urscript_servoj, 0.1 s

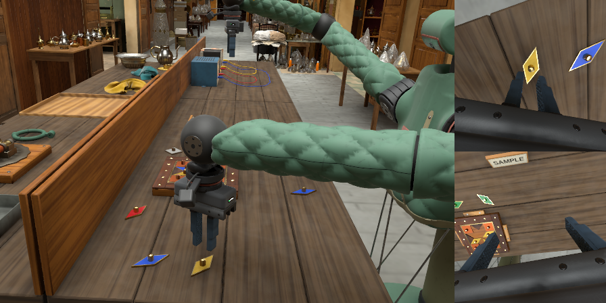R joints 145 61 -124 99 -64 102 -147, 686 -468 1131, 0 0 -100, 0 -100 0, 110. L joints 117 60 -117 95 -77 85 -94, 798 466 879, 0 0 -100, 82 -57 0, 22. Torso joints 450. Base. Camera 812 1147 1318, -7 -93 -35, -100 7 3
servoj([2.5387, 1.0700, -2.1722, 1.7266, -1.1142, 1.7771, -2.5724]) # right
rq_move(0) # right
servoj([2.0469, 1.0443, -2.0476, 1.6531, -1.3447, 1.4908, -1.6333]) # left
rq_move(204) # left
set_torso([0.450])
set_base([0.000, 0.000, 0.0000])

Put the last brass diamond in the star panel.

servoj([2.0306, 1.0466, -2.0508, 1.6525, -1.3604, 1.4731, -1.6210]) # left
set_base([0.000, 0.000, 0.0001])
